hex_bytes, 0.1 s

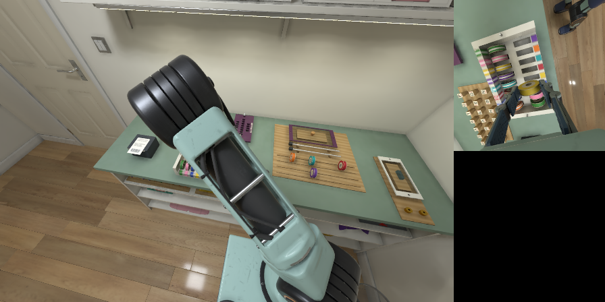R -145 630 471, 2 99 10, -19 10 -98, 52. Base. Camera 1564, 0 78 63, 100 0 0

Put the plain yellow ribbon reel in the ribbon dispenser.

800800800800800800B06800800800
